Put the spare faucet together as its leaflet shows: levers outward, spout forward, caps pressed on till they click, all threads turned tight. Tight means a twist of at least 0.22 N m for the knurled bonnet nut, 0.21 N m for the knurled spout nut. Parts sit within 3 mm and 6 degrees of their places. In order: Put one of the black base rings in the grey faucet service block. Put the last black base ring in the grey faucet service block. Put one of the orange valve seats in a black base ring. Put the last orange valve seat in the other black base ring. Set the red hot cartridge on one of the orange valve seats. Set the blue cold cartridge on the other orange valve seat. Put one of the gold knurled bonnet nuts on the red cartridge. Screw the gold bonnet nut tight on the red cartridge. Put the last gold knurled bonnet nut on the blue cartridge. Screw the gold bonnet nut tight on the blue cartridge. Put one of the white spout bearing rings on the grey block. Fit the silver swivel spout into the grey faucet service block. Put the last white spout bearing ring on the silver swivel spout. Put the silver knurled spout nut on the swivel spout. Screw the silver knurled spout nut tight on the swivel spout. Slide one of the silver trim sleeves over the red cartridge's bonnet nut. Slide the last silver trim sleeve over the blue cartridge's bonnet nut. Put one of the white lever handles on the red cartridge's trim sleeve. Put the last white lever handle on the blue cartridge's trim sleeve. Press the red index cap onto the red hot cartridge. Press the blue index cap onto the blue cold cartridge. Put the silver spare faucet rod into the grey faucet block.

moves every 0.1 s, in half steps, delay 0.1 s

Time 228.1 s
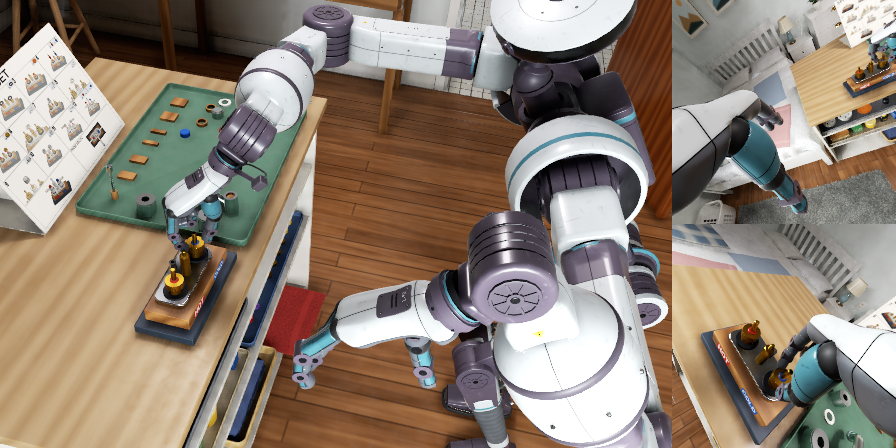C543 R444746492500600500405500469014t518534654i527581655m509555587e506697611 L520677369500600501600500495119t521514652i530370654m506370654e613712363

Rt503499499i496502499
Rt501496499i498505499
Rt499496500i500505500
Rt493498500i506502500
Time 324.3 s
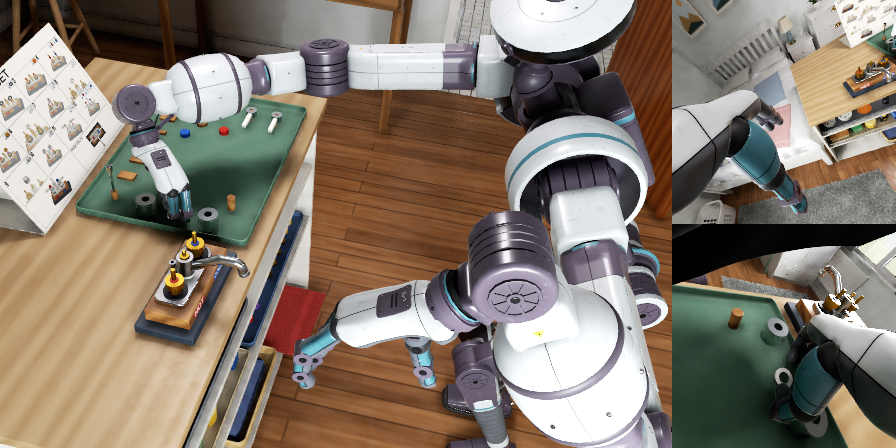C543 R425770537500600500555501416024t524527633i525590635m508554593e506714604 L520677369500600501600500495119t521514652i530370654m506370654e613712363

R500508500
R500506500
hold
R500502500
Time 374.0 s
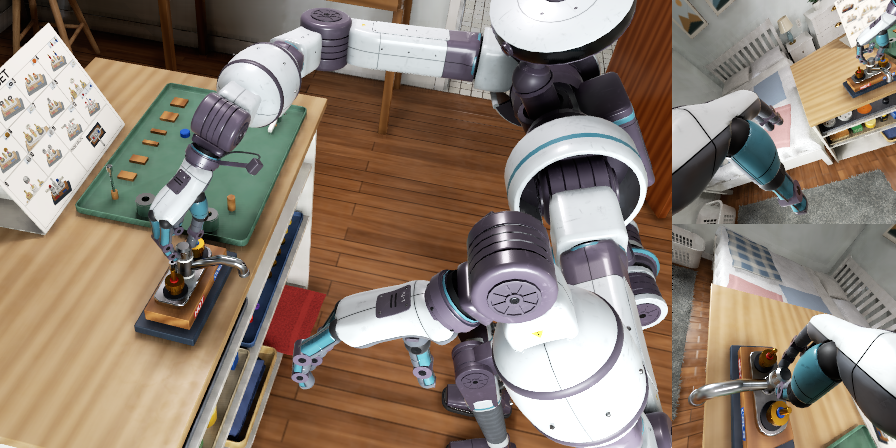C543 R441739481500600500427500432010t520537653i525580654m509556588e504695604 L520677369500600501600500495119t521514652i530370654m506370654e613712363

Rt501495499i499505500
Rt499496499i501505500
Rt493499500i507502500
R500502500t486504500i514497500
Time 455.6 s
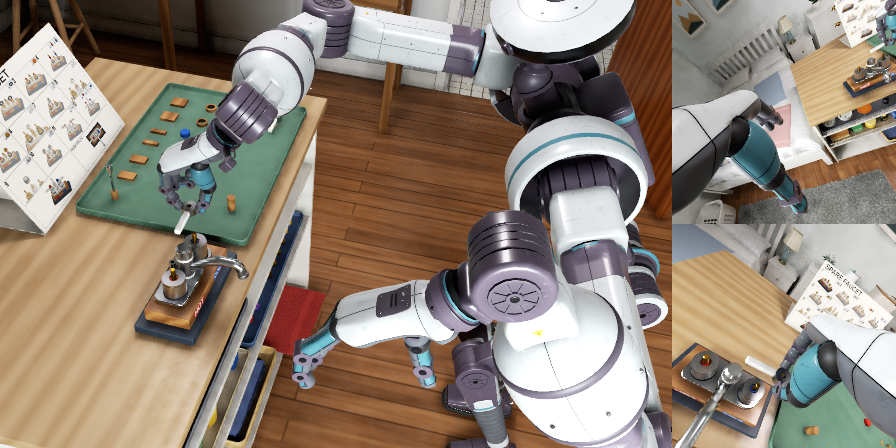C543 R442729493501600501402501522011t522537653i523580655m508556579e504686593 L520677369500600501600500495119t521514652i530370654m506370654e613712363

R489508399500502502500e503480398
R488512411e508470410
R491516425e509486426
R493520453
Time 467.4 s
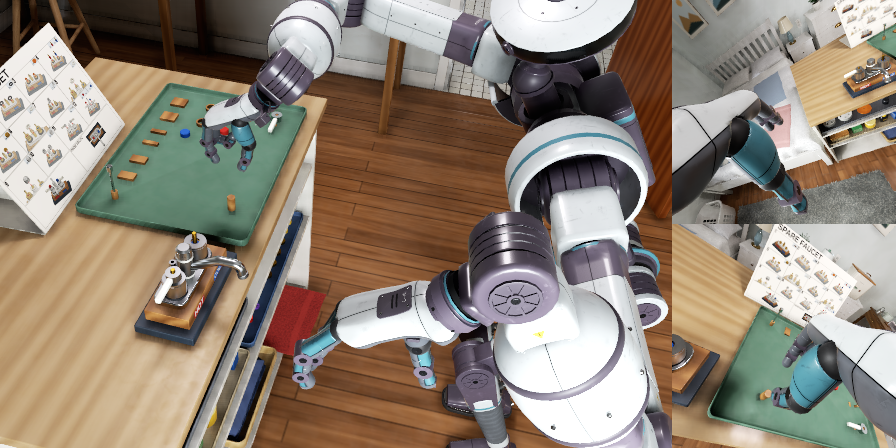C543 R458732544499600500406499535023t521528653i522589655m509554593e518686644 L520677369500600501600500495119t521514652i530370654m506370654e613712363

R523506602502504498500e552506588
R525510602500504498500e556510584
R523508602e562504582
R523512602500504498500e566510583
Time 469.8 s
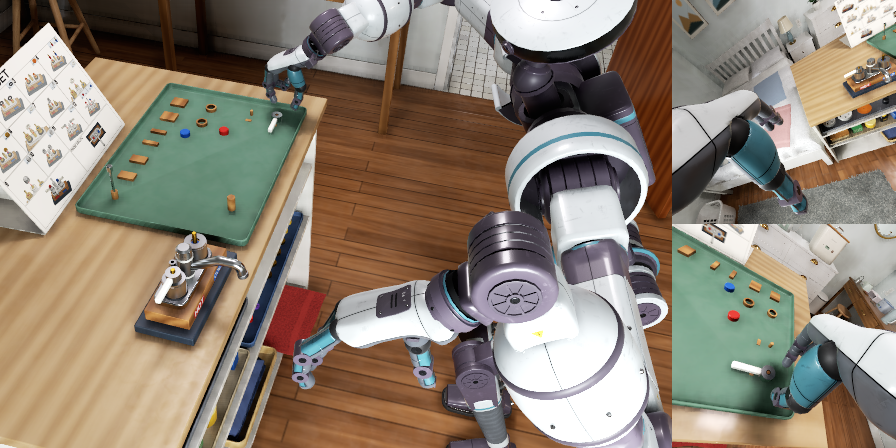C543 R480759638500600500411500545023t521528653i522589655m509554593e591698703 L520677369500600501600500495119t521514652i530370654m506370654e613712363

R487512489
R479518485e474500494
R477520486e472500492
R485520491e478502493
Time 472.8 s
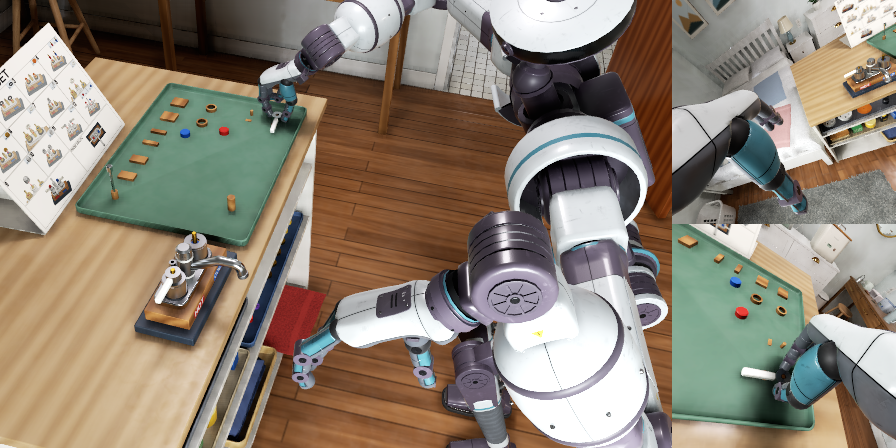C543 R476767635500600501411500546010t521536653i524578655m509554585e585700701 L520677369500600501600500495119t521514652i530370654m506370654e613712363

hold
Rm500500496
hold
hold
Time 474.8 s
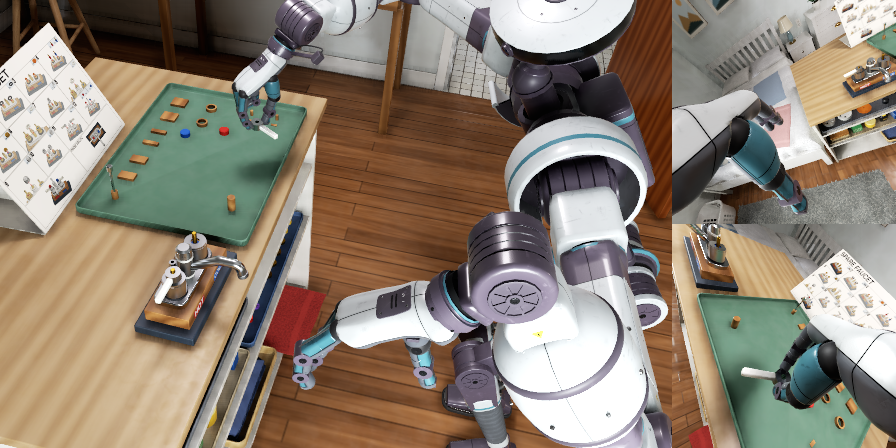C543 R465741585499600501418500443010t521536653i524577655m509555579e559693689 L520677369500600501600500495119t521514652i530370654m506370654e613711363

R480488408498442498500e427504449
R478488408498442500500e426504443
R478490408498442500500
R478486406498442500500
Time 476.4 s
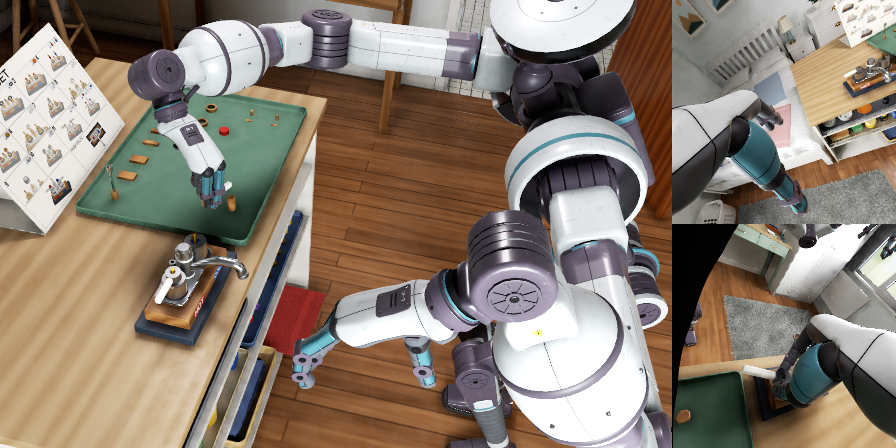C543 R448733506501600499569499428010t522537653i523578655m509555579e504695598 L520677369500600501600500495119t521514652i530370654m506370654e613711363

R485500427502454502500e497462345
R486502437504462502500e512456360
R491508459504474502500e513468397
R495514480502486502500e508486444
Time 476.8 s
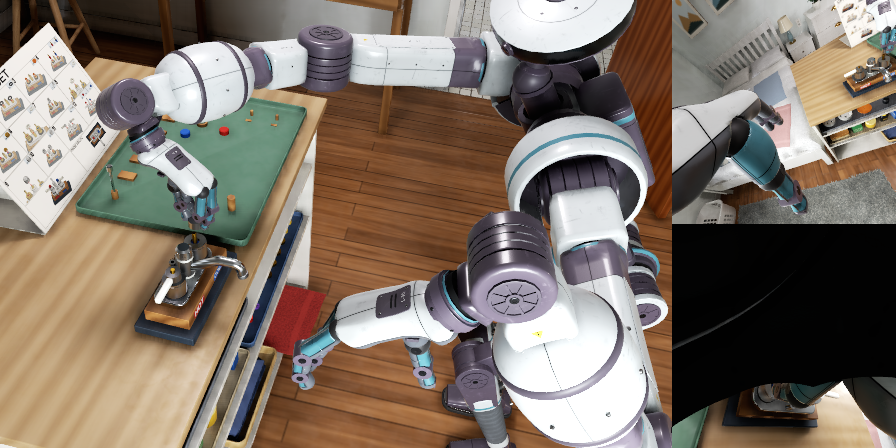C543 R445734492501600499587498451010t522537653i523578655m509555579e505689569 L520677369500600501600500495119t521514652i530370654m506370654e613711363

hold
R496504504502500502500
R498500502
hold
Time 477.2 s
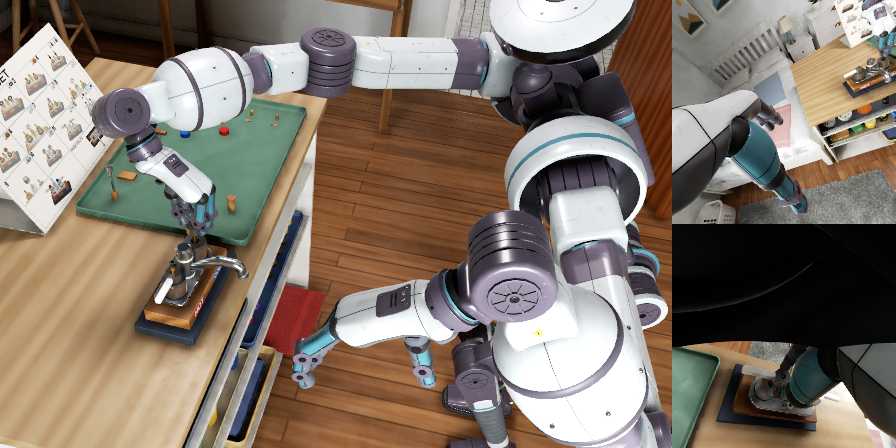C543 R445736492500600500588499453010t522537653i523578655m509555579e505688567 L520677370500600501600500495119t521514652i530370654m506370654e613712363

hold
hold
R500502502
R502502502500504502500
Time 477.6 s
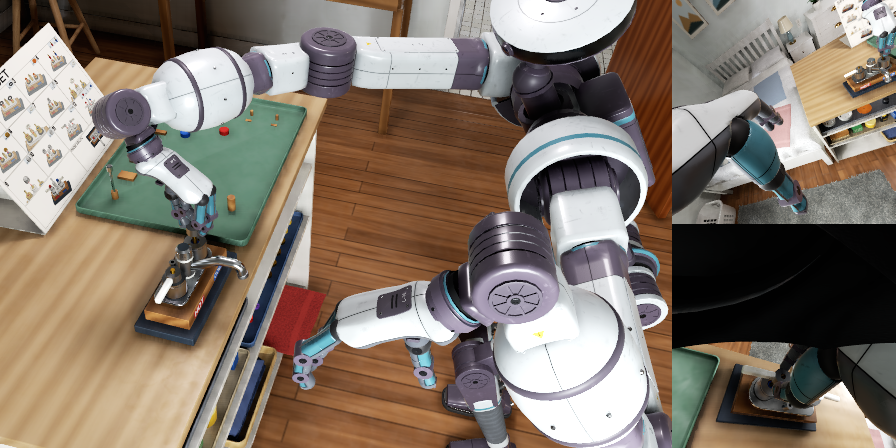C543 R445736492500600500588500453010t522537653i523578655m509555579e505688567 L520677369500600501600500495119t521514652i530370654m506370654e613712363

R502504502
R500508502
R500510500
R500508498
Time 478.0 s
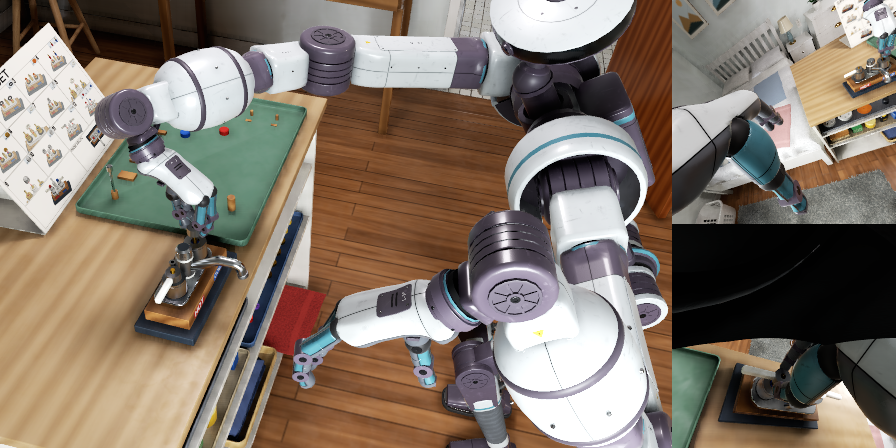C543 R445737492499600500587501451010t522537653i523578655m509555579e505689569 L520677369500600501600500495119t521514652i530370654m506370654e613712363

R500496500
hold
hold
hold
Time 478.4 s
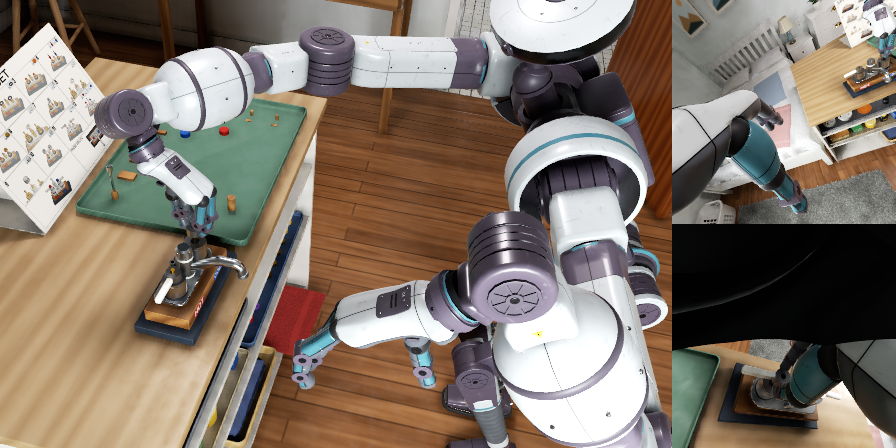C543 R445737492499600500587501451010t522537653i523578655m509555579e505689569 L520677369500600501600500495119t521514652i530370654m506370654e613712363

hold
hold
R500500498
R500498498500502500500
hold
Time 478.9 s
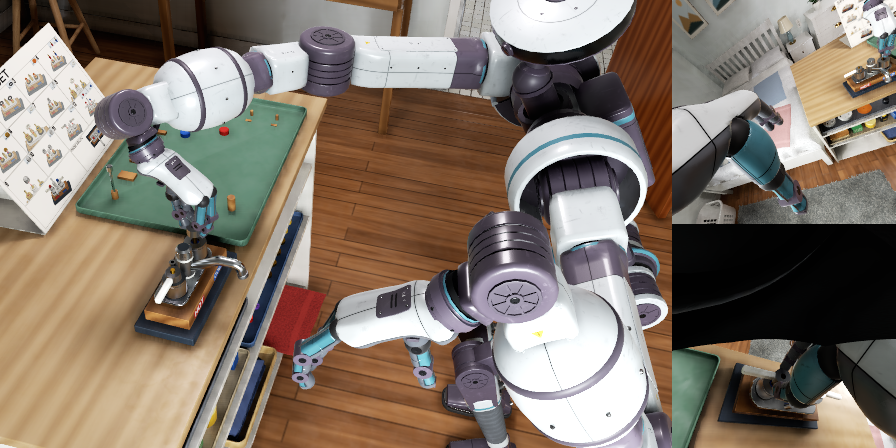C543 R445737492499600500587500451010t522537653i523578655m509555579e505689569 L520677369500600501600500495119t521514652i530370654m506370654e613712363

hold
R500498500
hold
R500502500
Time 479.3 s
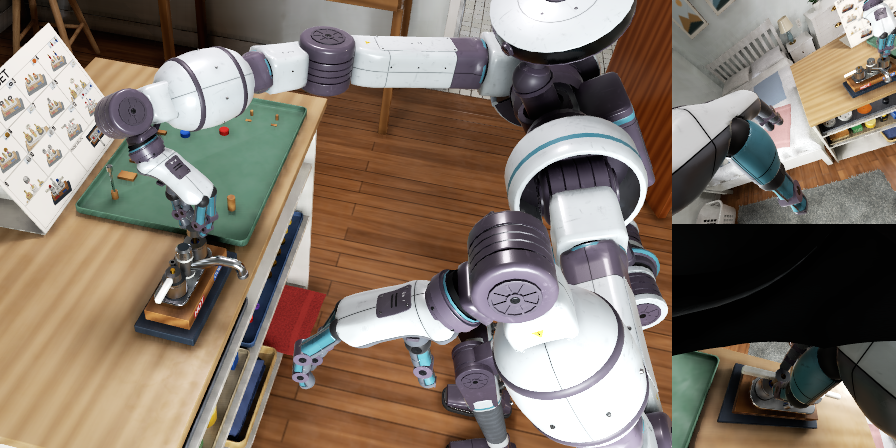C543 R445736492499600500587500450010t522537653i523578655m509555579e505689569 L520677369500600501600500495119t521514652i530370654m506370654e613712363

R500506500
R500506500
R500504500
R500504500
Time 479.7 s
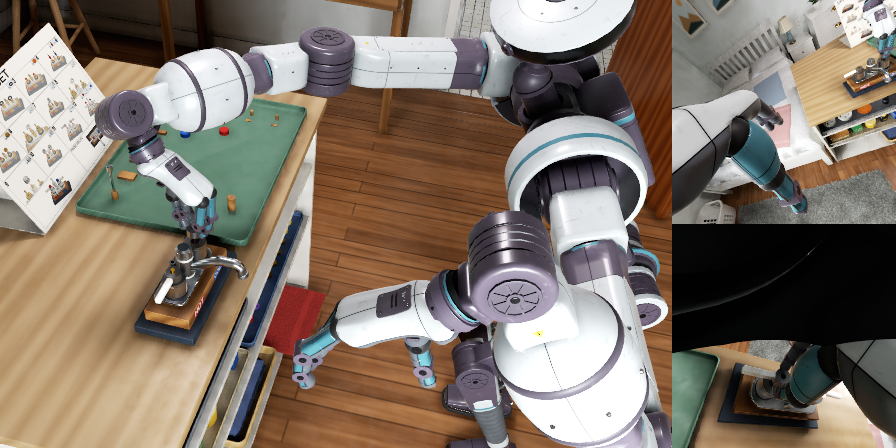C543 R445738492499600500587500450010t522537653i523578655m509555579e505689569 L520677369500600501600500495119t521514652i530370654m506370654e613712363

hold
R500504500
R500508500
R500512500
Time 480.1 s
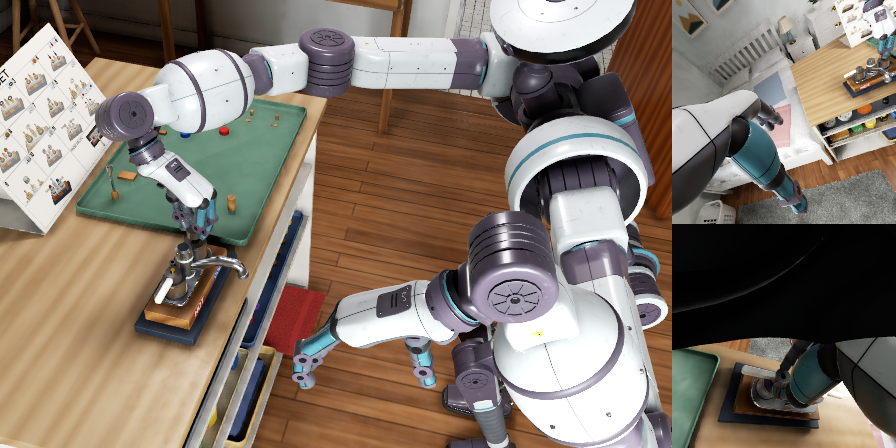C543 R445739492499600500587500450010t522536653i523578655m509555579e505690569 L520677369500600501600500495119t521514652i530370654m506370654e613712363

R500512500
R500512500
R500510500t501515496i503483495
R500508500
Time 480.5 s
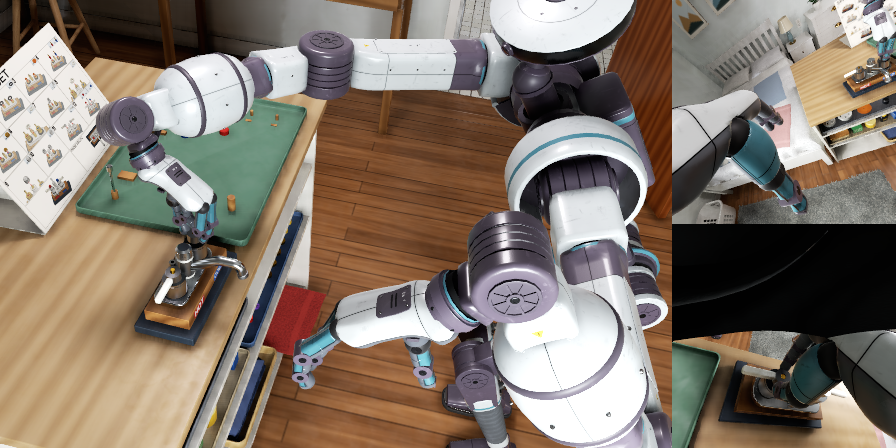C543 R445741492499600500587500450010t522536653i523578655m509555579e505691570 L520677369500600501600500495119t521514652i530370654m506370654e613712363

R500506500
R500504500
R500502500
R500502500
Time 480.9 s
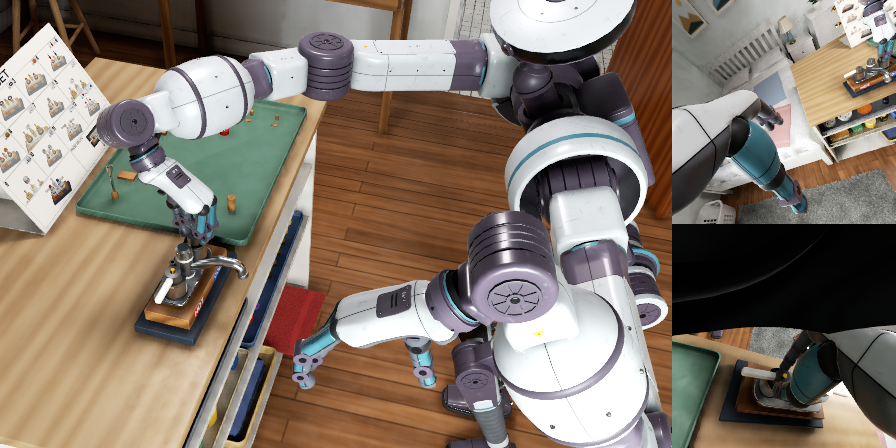C543 R445742492499600500587500450010t521537653i524578655m509555579e505692570 L520677369500600501600500495119t521514652i530370654m506370654e613712363

R500504500
R500504500
R500504500
R500500500
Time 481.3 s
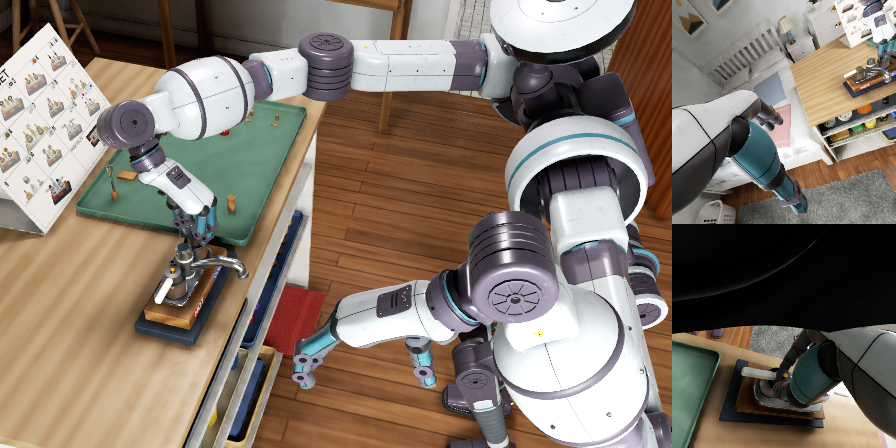C543 R445743492499600500587500450010t521536653i524578655m509555579e505692570 L520677369500600501600500495119t521514652i530370654m506370654e613712363

hold
hold
hold
hold
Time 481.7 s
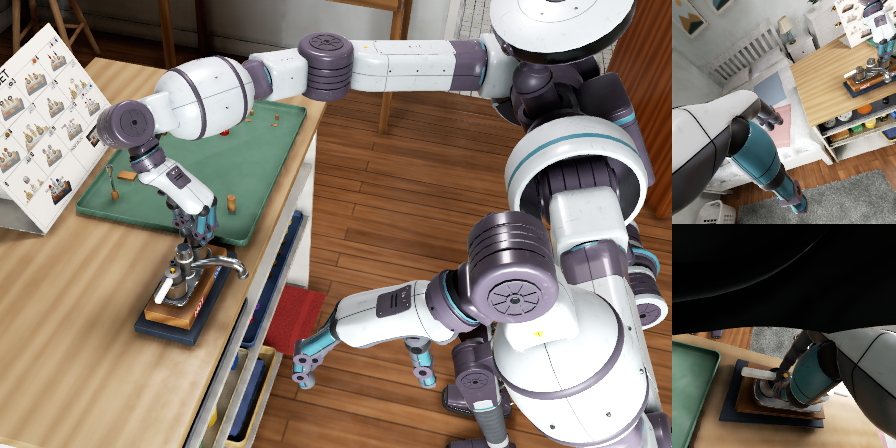C543 R445742492499600500587500450010t521536653i524578655m509555579e505692570 L520677369500600501600500495119t521514652i530370654m506370654e613712363

hold
R500500500498504500500
R500500500498506500500t503515496
R500500500500508500500
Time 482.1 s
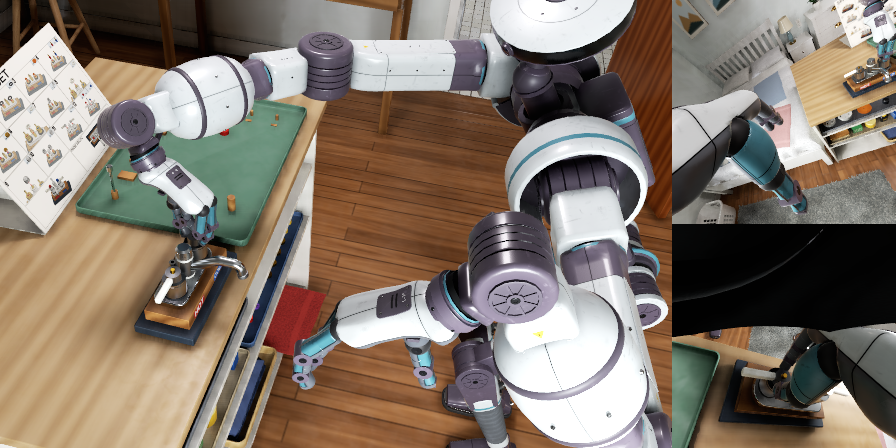C543 R445742492499600499586500448010t521536653i524578655m509555579e504693571 L520677369500600501600500495119t521514652i530370654m506370654e613712363

R500500500500508500500
hold
hold
hold
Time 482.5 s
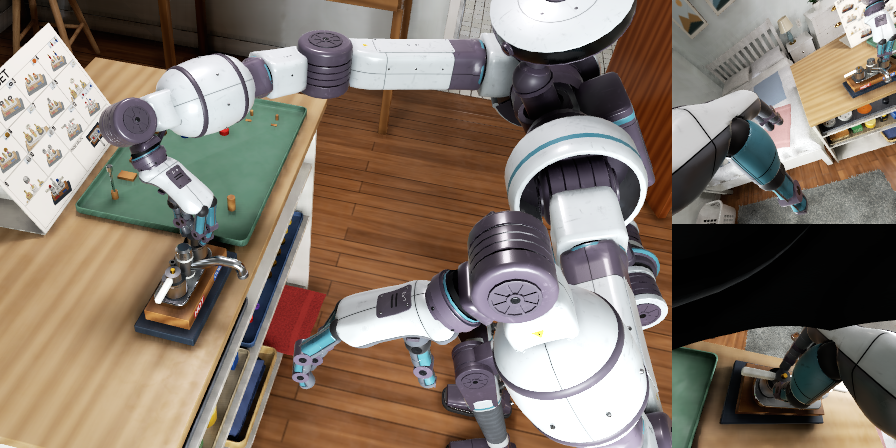C543 R445742492499600499584500445010t522536653i524578655m509555579e504693573 L520677369500600501600500495119t521514652i530370654m506370654e613712363

Rt502508498i501492498
Rt499500500i500499500
Rt500499500i500501500
hold
Rt501500500i500501500
Rt500499500i500501500
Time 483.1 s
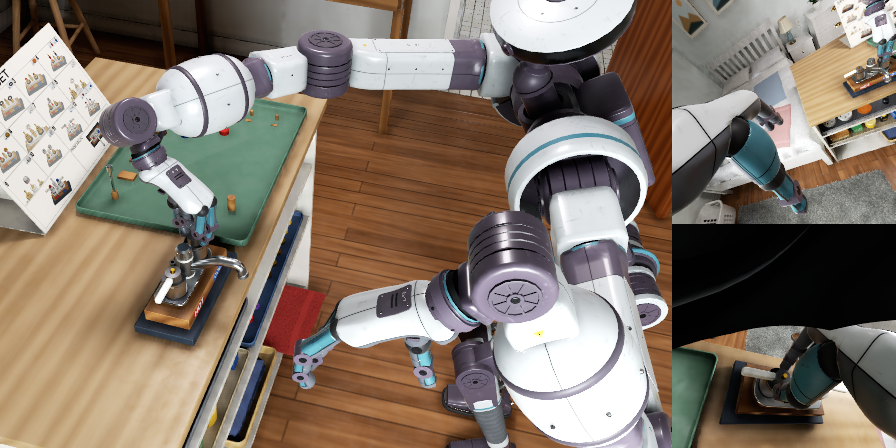C543 R445742492499600499584500445013t522534653i524580655m509555579e504693573 L520677369500600501600500495119t521514652i530370654m506370654e613712363

Rt500495500i499505500m500500501
Rt500491500i498510499m500499506
Rt500493500i499508500m500500507
Rt500497500i499505500m500500507
Ri500501500m500500507
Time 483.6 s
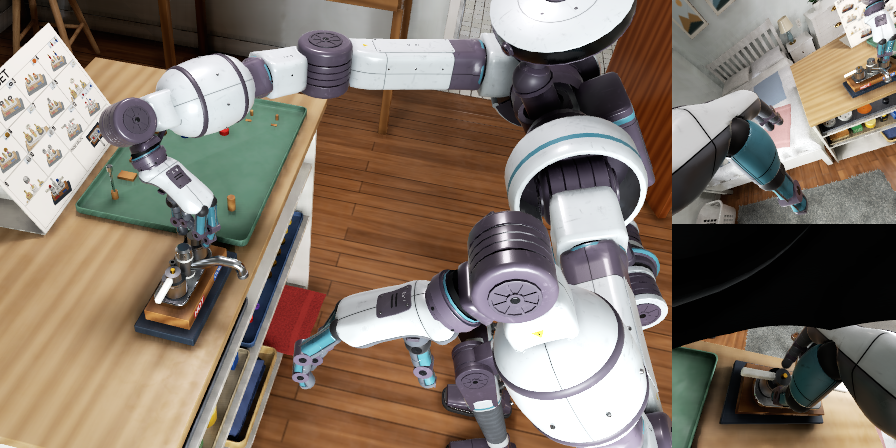C543 R445742492499600499584500445025t521526653i522589655m509555585e504693573 L520677369500600501600500495119t521514652i530370654m506370654e613712363

Rm500500506
R500496500m500499505
R500486500m500500503
R500474500
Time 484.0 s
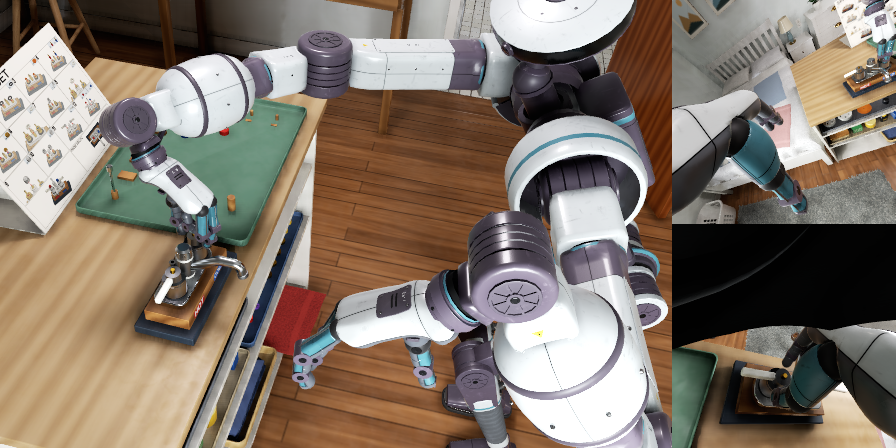C543 R445742492499600499584500445024t521527653i522589655m509554591e504692573 L520677369500600501600500495119t521514652i530370654m506370654e613712363

R500464500
R500462500
R500468500
R500480500
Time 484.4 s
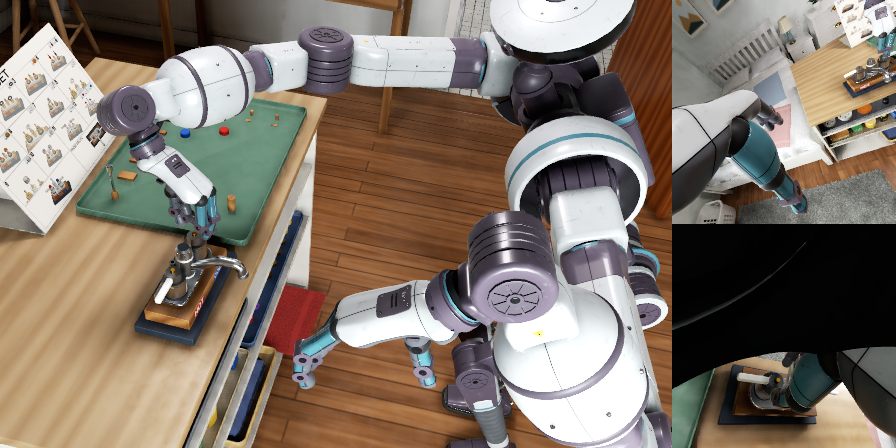C543 R445734492499600499584500445024t521527653i522589655m509554592e504689572 L520677369500600501600500495119t521514652i530370654m506370654e613712363

hold
hold
hold
Rt500499500i500502500
Rt500491502i499512502
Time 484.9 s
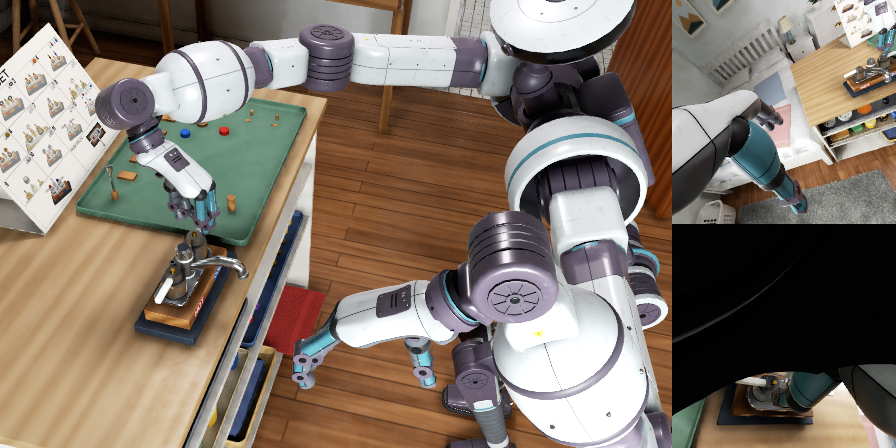C543 R445733492499600499584500445025t521527653i522589655m509554592e504688572 L520677369500600501600500495119t521514652i530370654m506370654e613712363

Rt500477502i499526501
Rt500466499i499530499
Rt501472498i500528496
Rt500480496
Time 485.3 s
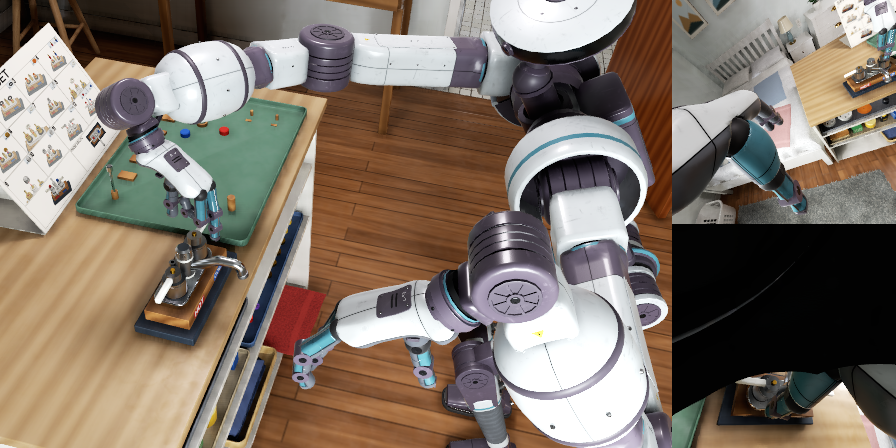C543 R445733492499600499584500445071t521496654i521621655m509555592e504688572 L520677369500600501600500495119t521514652i530370654m506370654e613712363

Rt500490498
hold
hold
hold
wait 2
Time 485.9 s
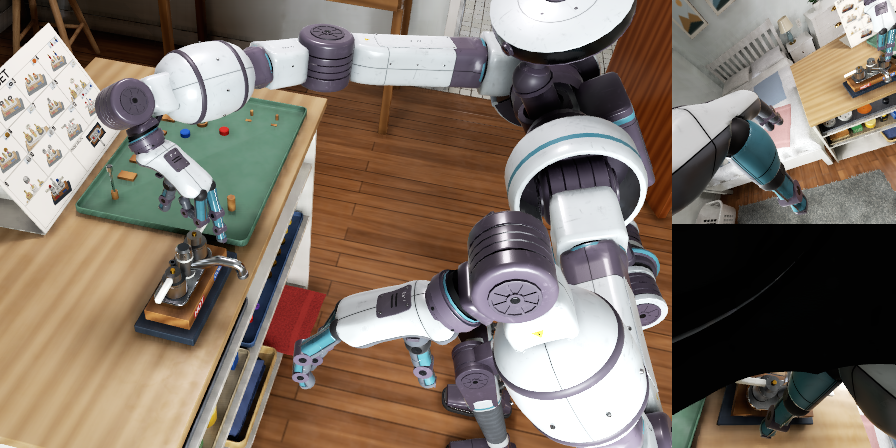C543 R445733492499600499584500445085t522486652i521629653m509555592e504688572 L520677369500600501600500495119t521514652i530370654m506370654e613712363

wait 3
R499498514500508500500t500507502i500492502
R500496530500514500500t500510502i500488502e492496554
R499498550500522498500t500513501i500486501e494496582
R498500564500528498500t500512500i500488500
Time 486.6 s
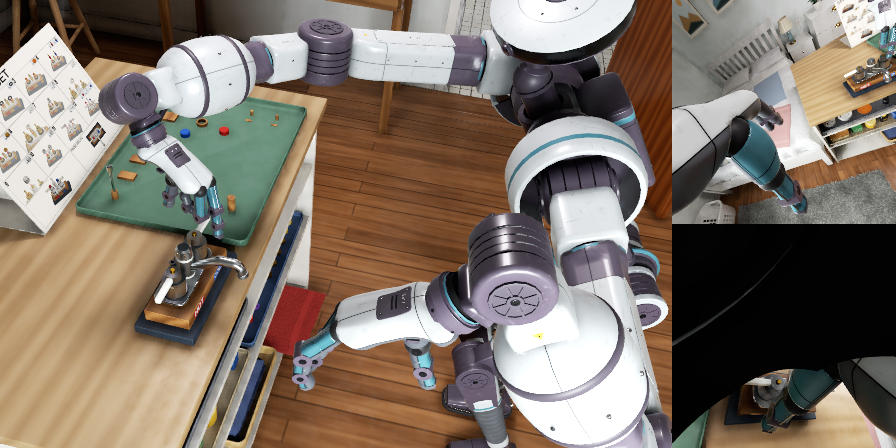C543 R445732498499600500578500438070t522496654i521617655m509555592e504688582 L520677369500600501600500495119t521514652i530370654m506370654e613712363

R496504582500536500500t500509500i500490500
R498504594498542500500t500509500i500490499e510508645
R497506604498546500500t500509500i500489493e522506652
R498506610498550498500t500510496i502489487e530506646
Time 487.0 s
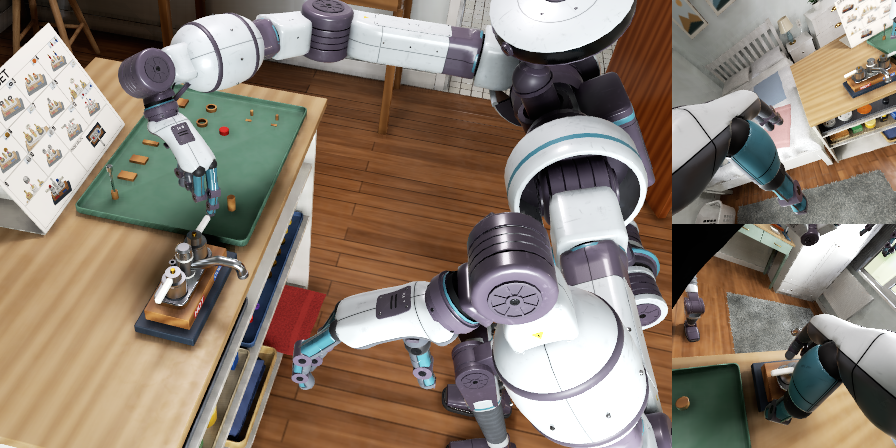C543 R444733517499600501556501417051t522508654i521603653m509555592e506689611 L520678369500600501600500495119t521514652i530370654m506370654e613712363

R498508614498550498500t501510490i503490483e540506643
R496508614498550500500t502510485i503491487e549504638
R498514612498552500500t502509484i502491493e551506628
R496512612498552500500t501507488i500496498e560496620
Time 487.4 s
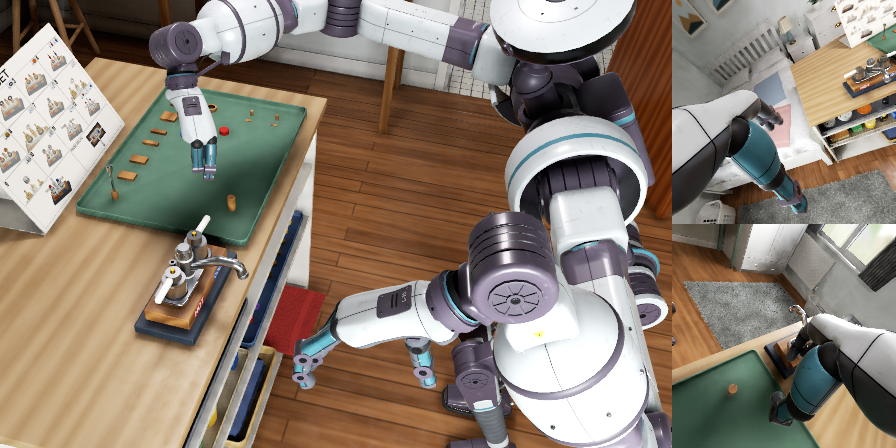C543 R443735541499600500521501402031t524521639i525590635m509555592e515690640 L520677369500600501600500495119t521514652i530370654m506370654e613712363

R498514612498550498500t500505494i500497500
R498514612500550500500t500503498i500498500
R498520612500550500500t500502500e570498595
R496518610500550500500t500502500e568492585
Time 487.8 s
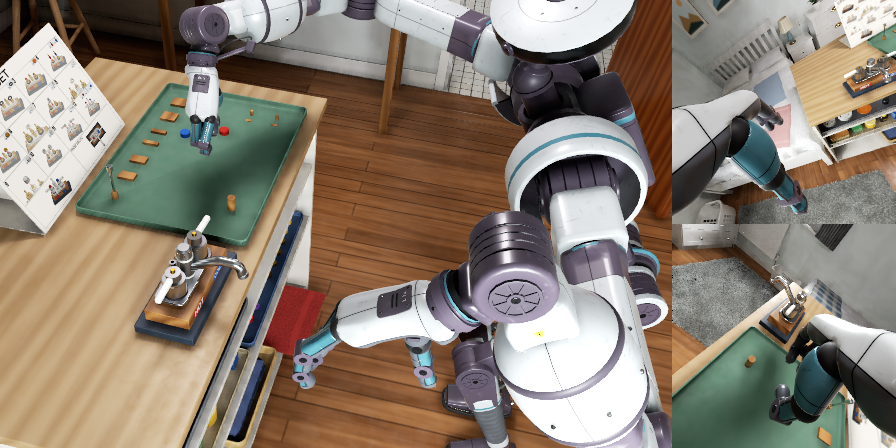C543 R443739565500600500483500401024t524526634i525586635m509555592e530689662 L520677369500600501600500495119t521514652i530370654m506370654e613712363

R496518610500550500500t500504500e571496579
R498524610500548500500t500502499i500498499e569498571
R496522610500548502500t501504499i501496499m500500498e570496565
R499528608500550500500t500500499i500501500m500500501e568500559
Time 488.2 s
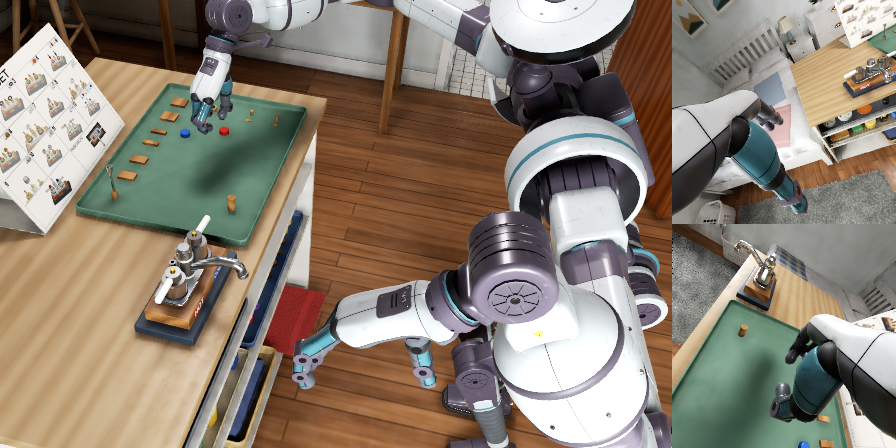C543 R442743589500600500448500414020t524529633i525585635m509555592e545688678 L520677369500600501600500495119t521514652i530370654m506370654e613712363

R499534608500550500500t500501500m500500501e563502550
R497536606500548502500i500502501e563500546
R497540598500544502500
R498550586500538500500
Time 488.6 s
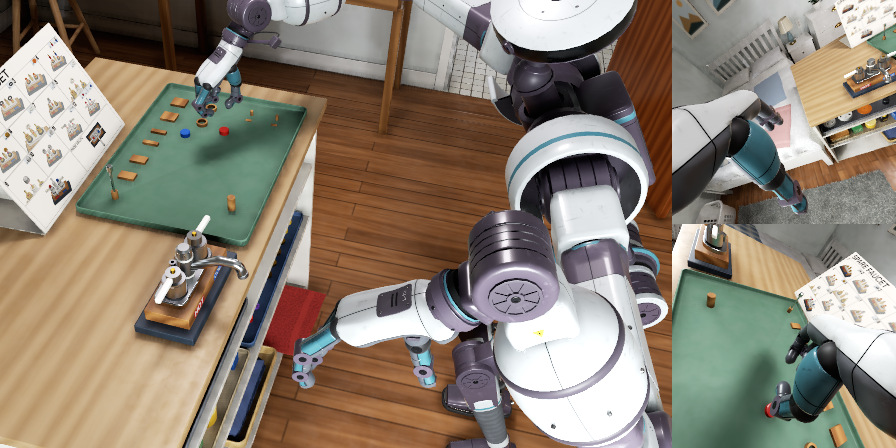C543 R442751612500600499421500438019t524530633i526586635m509555593e558689688 L520677369500600501600500495119t521514652i530370654m506370654e613712363

R497550566502530500500
R499552548502522500500
R500544526502512502500e510510507
R499534512e504506502
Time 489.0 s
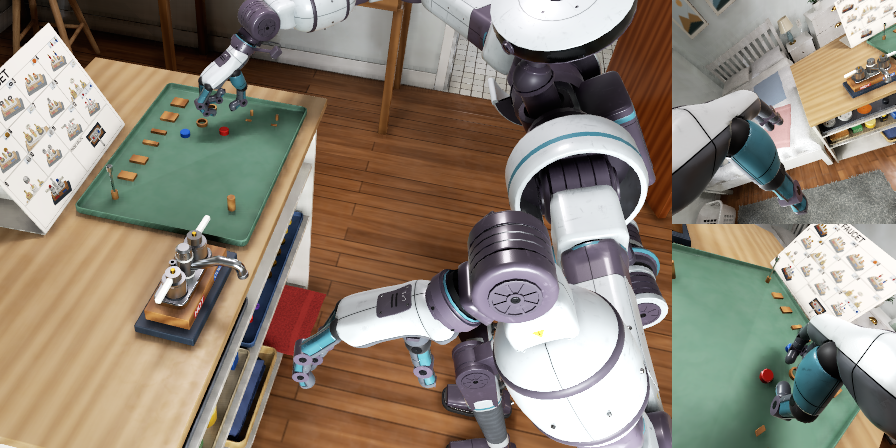C543 R442762623500600499412500453019t524530633i526586635m509555593e563692691 L520677370500600501600500495119t521514652i530370654m506370654e613712363

R500518502502502500500e500502500
R500504500e500500500
hold
hold
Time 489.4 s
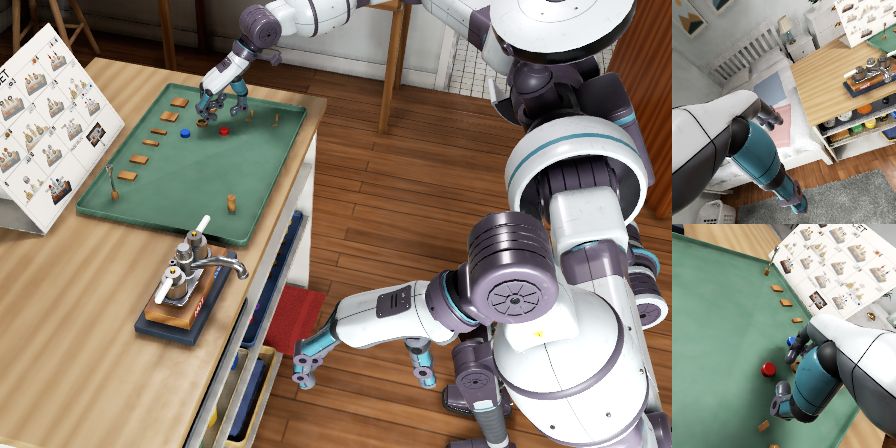C543 R442764623500600500411500454019t524530633i526586635m509555593e562693691 L520677369500600501600500495119t521514652i530370654m506370654e613712363

hold
hold
R499508492500498500500
R499514484
R500518474
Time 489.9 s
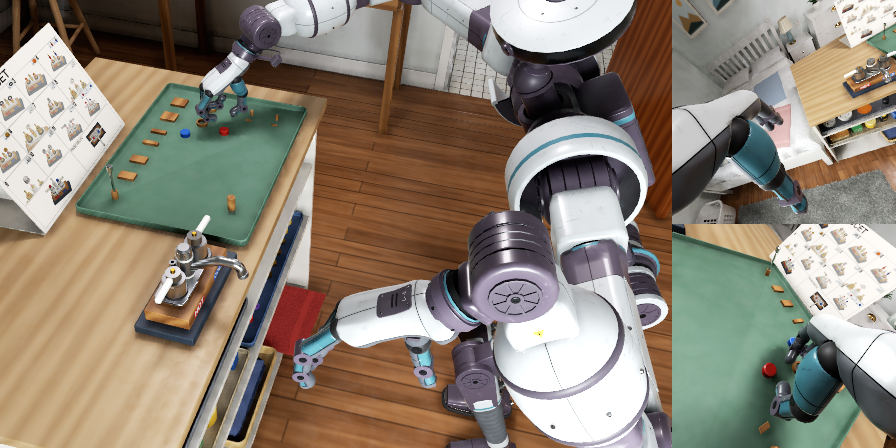C543 R442765621500600500412500453019t524530633i526586635m509555593e561693690 L520677369500600501600500495119t521514652i530370654m506370654e613712363

R502520470
R502522478
R501518490
R500512498e496498498
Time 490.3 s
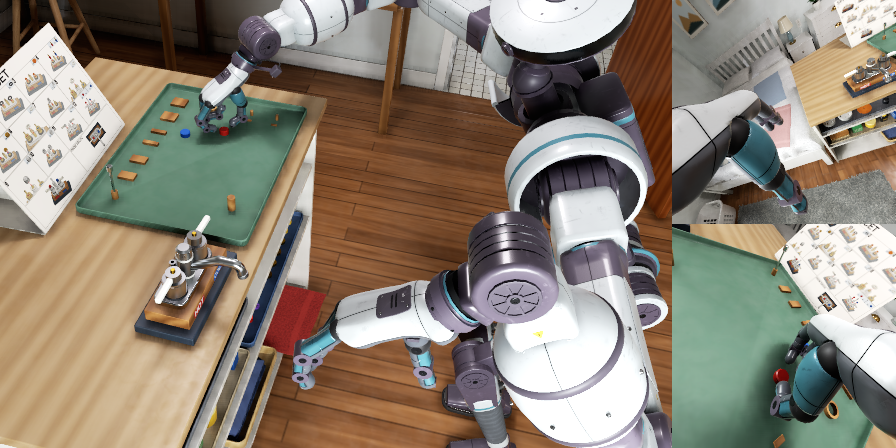C543 R442770617500600500412500453019t524530633i526586635m509555593e559695689 L520677369500600501600500495119t521514652i530370654m506370654e613712363

R500510500
hold
hold
hold
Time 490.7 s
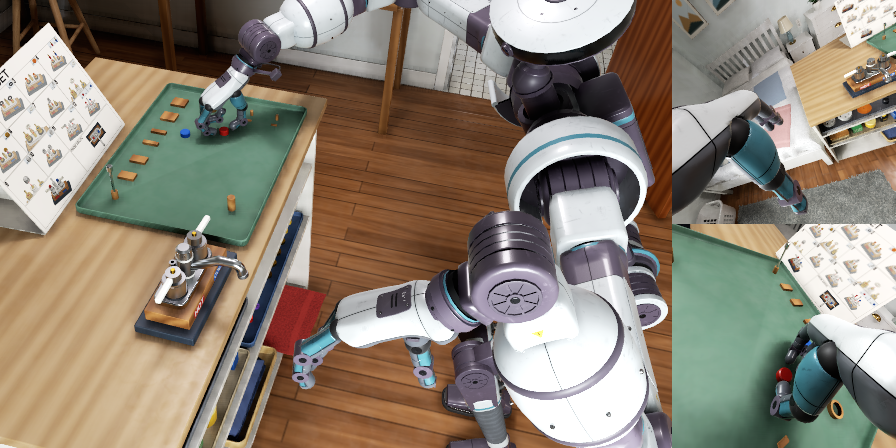C543 R442771617500600500412500453019t524530633i526586635m509555593e559694689 L520677369500600501600500495119t521514652i530370654m506370654e613712363

Rt500503500i500496500
Rt500505500i500495500
Ri500495500
Ri501495500
Ri501495500
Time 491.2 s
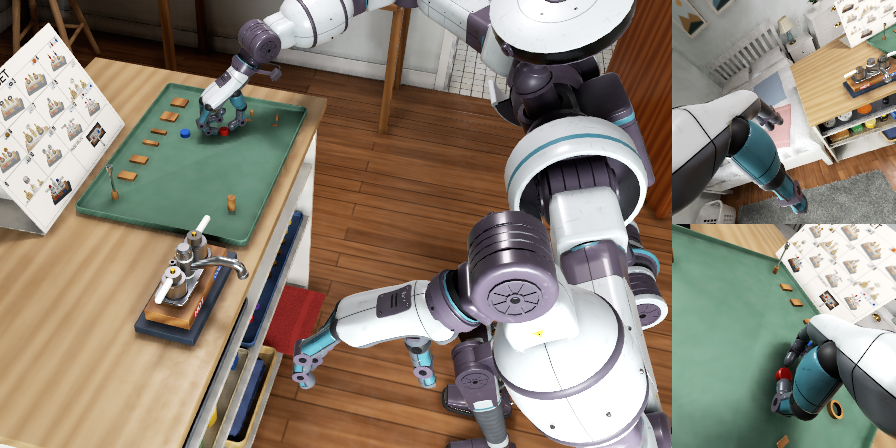C543 R442771617500600500412500453012t524535633i526580635m509555593e559694689 L520677369500600501600500495119t521514652i530370654m506370654e613712363

Rt500501500i501495500
Rt500502500i500495500
Rt500503500i500495500
Rt500500499i500499499m500500499
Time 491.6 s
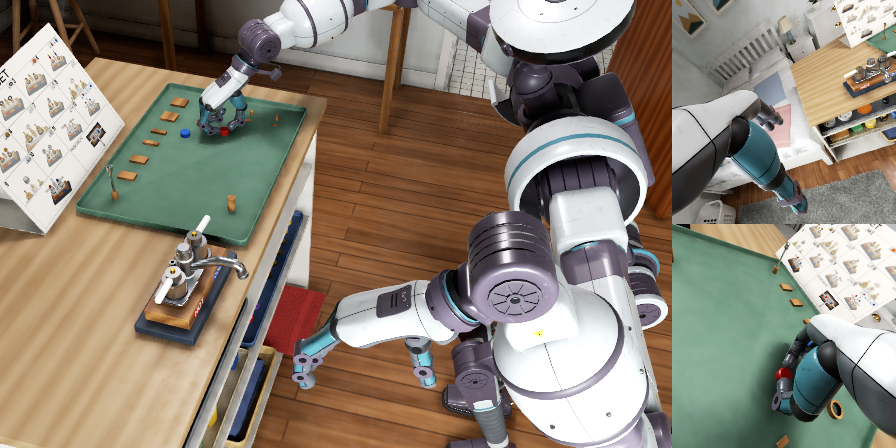C543 R442771617500600500412500453008t524536634i526575636m509555593e559694689 L520677369500600501600500495119t521514652i530370654m506370654e613712363

Rt500502499i500497498m500500496
Ri501498498
Rt500504499i500497499m500500496
Rm500500496
Ri500496499m500500496
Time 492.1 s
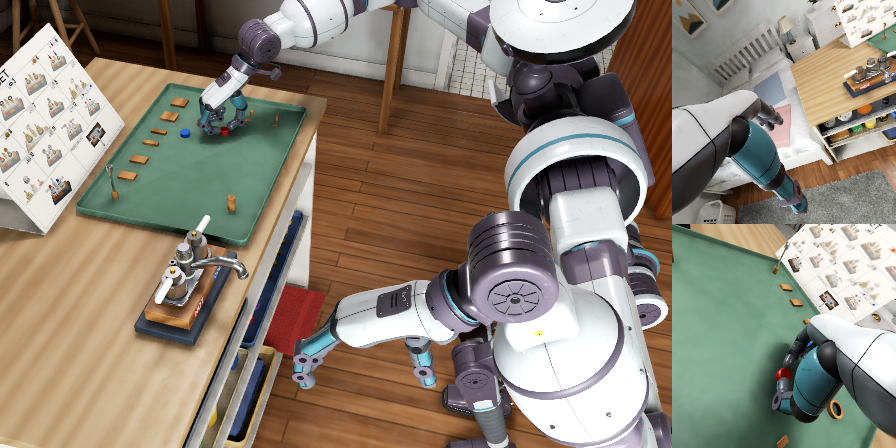C543 R442771617500600500412500453008t524536633i527575635m509555589e559694689 L520677369500600501600500495119t521514652i530370654m506370654e613712363

Rt500503499i500497499m500500496
Rm500500497
Rm500500499
hold
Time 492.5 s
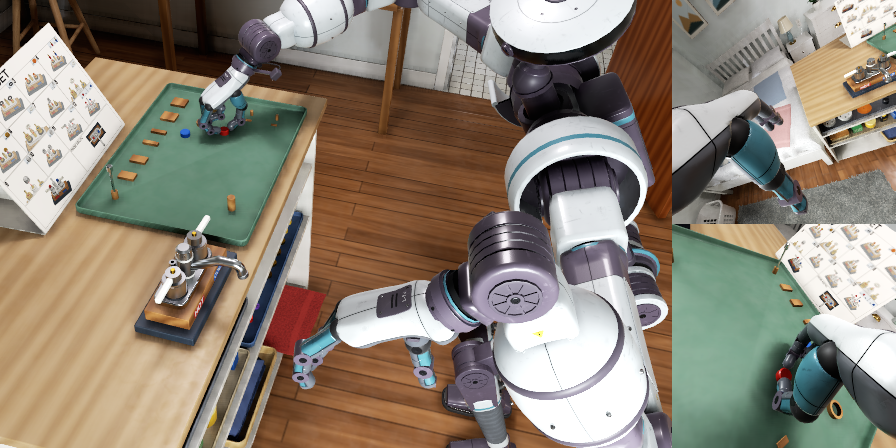C543 R442771617500600500412500453008t524536633i526575636m509555585e559694689 L520677369500600501600500495119t521514652i530370654m506370654e613712363

Rm500500501
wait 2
R500490500
R500476500
R498458494
R499448482
